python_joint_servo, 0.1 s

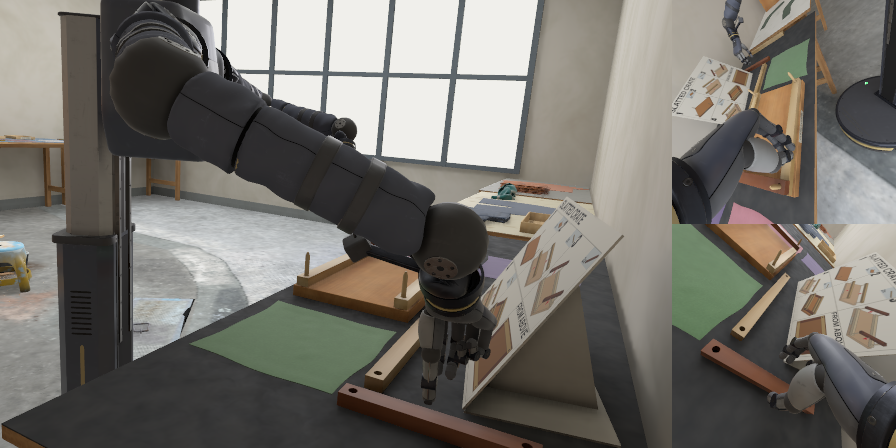R joints 48 72 -69 66 127 -59 -87, 485 -490 870, 0 1 -100, 50 87 0, 56, tips 15 12 125, 23 82 126, 6 83 125, -10 40 66, -21 39 60. L joints 56 75 -70 113 110 -61 -64, 401 264 964, 0 0 -100, 0 100 0, 0, tips 15 -41 124, 24 -50 125, 6 -50 125, -10 -41 61, -21 -40 55. Torso joints 761. Base. Camera 304 -1036 1160, 8 98 -19, 100 -6 8
right.servo_j([0.838, 1.253, -1.205, 1.153, 2.221, -1.027, -1.514])
right.gripper.move(0.056)
right.move_thumb(0.015, 0.012, 0.125)
right.move_index(0.023, 0.082, 0.126)
right.move_middle(0.006, 0.083, 0.125)
right.move_ring(-0.010, 0.040, 0.066)
right.move_little(-0.021, 0.039, 0.060)
left.servo_j([0.985, 1.307, -1.227, 1.967, 1.925, -1.071, -1.113])
left.gripper.move(0.000)
left.move_thumb(0.015, -0.041, 0.124)
left.move_index(0.024, -0.050, 0.125)
left.move_middle(0.006, -0.050, 0.125)
left.move_ring(-0.010, -0.041, 0.061)
left.move_little(-0.021, -0.040, 0.055)
torso.move(0.761)
base.move(0.000, 0.000, 0.000)

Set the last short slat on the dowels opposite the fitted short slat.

right.servo_j([0.829, 1.242, -1.205, 1.143, 2.219, -1.018, -1.521])
right.move_thumb(0.015, 0.011, 0.124)
right.move_index(0.024, 0.083, 0.125)
right.move_ring(-0.010, 0.041, 0.065)
right.move_little(-0.022, 0.039, 0.060)
left.move_thumb(0.016, -0.044, 0.123)
left.move_index(0.023, -0.049, 0.124)
left.move_middle(0.006, -0.048, 0.124)
left.move_ring(-0.011, -0.041, 0.061)
